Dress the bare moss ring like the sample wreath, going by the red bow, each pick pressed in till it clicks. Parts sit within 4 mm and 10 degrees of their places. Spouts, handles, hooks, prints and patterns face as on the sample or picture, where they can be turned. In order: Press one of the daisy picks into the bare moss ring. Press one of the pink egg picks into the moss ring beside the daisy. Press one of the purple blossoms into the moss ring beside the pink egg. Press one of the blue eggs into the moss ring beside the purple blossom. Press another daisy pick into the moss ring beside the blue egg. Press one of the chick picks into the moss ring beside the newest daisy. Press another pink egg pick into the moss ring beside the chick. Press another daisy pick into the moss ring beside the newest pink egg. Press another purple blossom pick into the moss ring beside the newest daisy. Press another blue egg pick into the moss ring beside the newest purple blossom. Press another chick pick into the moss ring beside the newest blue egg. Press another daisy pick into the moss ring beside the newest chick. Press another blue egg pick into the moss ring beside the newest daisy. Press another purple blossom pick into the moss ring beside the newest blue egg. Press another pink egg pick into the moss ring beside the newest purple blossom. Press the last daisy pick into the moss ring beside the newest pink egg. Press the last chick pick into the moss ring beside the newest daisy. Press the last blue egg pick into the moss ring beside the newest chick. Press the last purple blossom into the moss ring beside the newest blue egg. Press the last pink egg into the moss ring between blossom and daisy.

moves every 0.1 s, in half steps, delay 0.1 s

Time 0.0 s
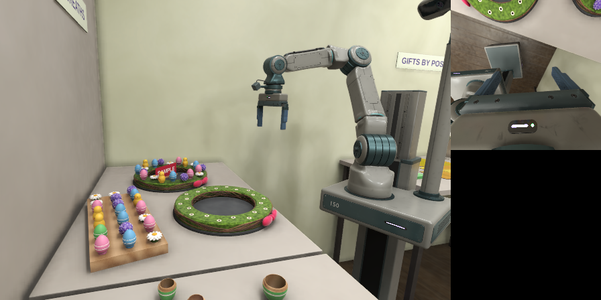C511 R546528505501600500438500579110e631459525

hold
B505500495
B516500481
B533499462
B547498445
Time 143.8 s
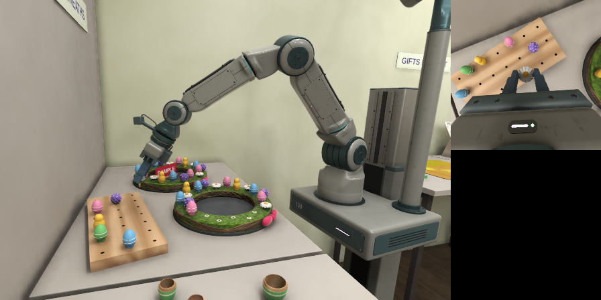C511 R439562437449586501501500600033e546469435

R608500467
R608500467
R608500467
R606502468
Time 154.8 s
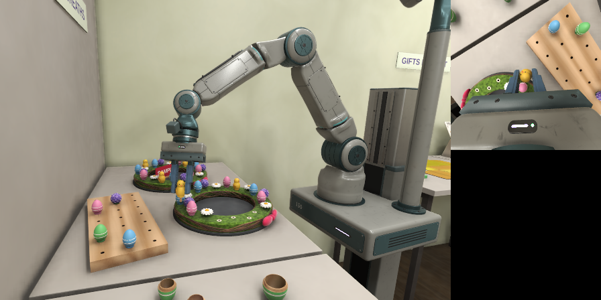C511 R473562410497595469400500509025e549463448

R545500508500460500500e512490505
R545500507502460500500e511492509
R545500508502458500500e511492511
R547500508500458500500
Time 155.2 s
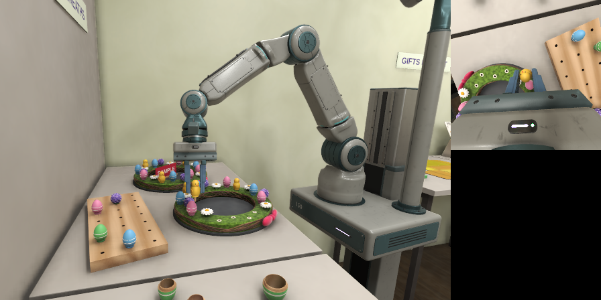C511 R484562412507595470403500477025e552461450

R547500506500460498500
R545500508500460498500
R543506509500460498500
R539516507500462500500
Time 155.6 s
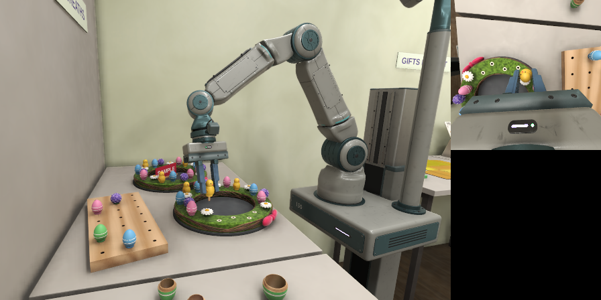C511 R492562413515595473412501453025e554460452

R528534504500472500500
R518550503500482500500
R510550503500490500500
R504538502
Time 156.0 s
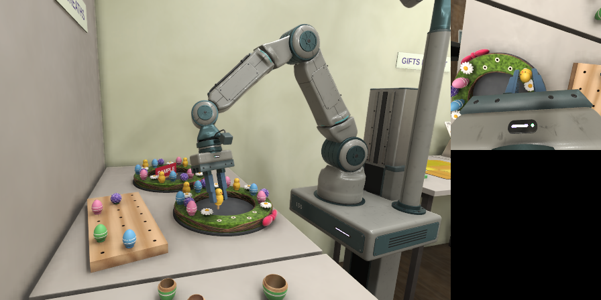C511 R498570414520595476422501438025e552461452

R500520500
hold
hold
hold
R502508500
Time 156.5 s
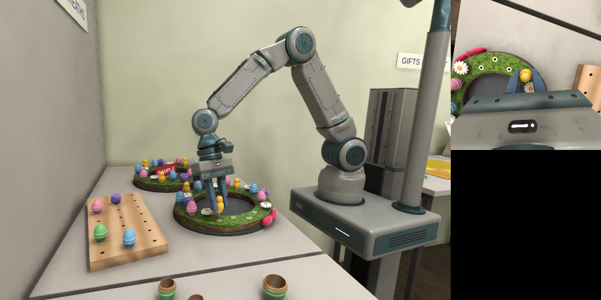C511 R498573414520595476422500437025e550462452

R504516502
R504522502
R502522502
R500516500
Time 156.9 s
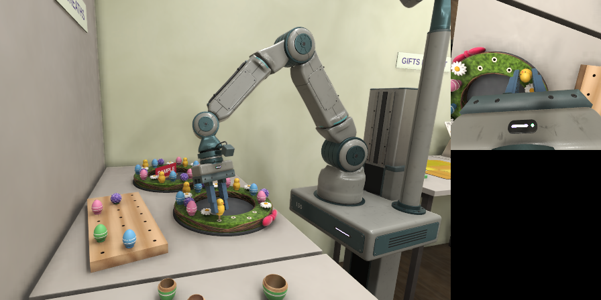C511 R498576414520595476422501437025e549463452

hold
hold
hold
R500510500
R500520500
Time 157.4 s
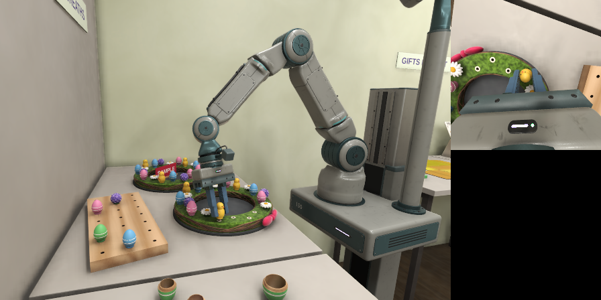C511 R498578414520595476422500437025e548464452

R500528500
R500528500
R500530502
hold
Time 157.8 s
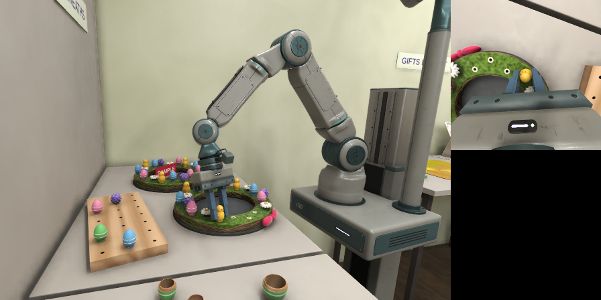C511 R498580414520595475422500437025e546465451

hold
R502512502
R502498500
R502494500
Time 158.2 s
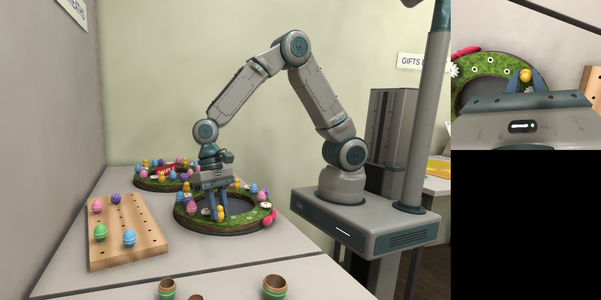C511 R498580414520595475422500437025e546465452

hold
hold
R500494502502500500511
hold
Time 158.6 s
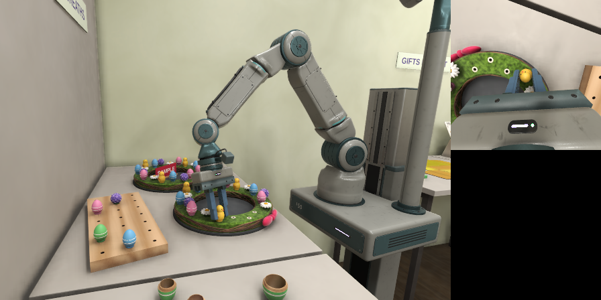C511 R498580414520595476422500437025e547464452

hold
R500498500
R500496500
R500476500
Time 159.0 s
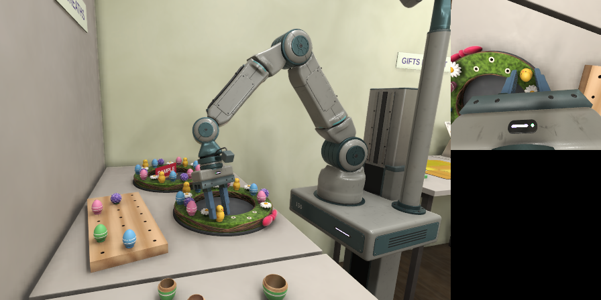C511 R498579414520595477422501437036e547464451

R500456500
R498446498500504500500
R496450498500508500505
R489468493500518500500
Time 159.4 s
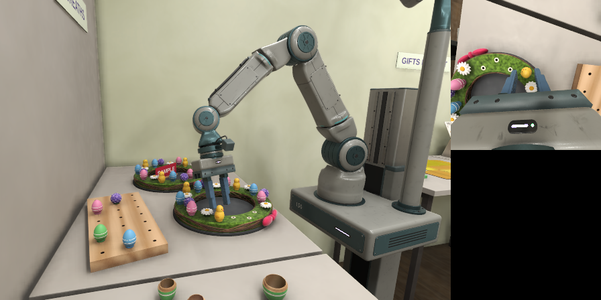C511 R498571414519595476421501438037e551461452

R481488489498526500500
R473498484498532500500
R469500482500536500500
R466500481500538500500
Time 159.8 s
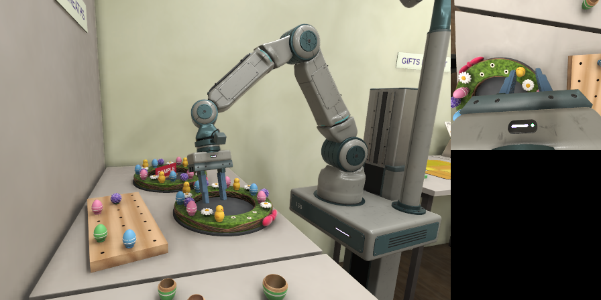C511 R494568412515595472411500454041e553460452

R466502481500540500500
R466500481500540500500
R466500481500538500500e498504478
R466500481500538500500
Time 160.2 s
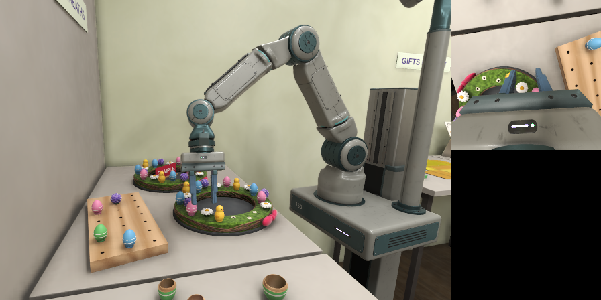C511 R486568407505595470401501484041e551462448

R466500481500538500500
R466500481500540500500
R466500481500540502500
R466500481500538502500
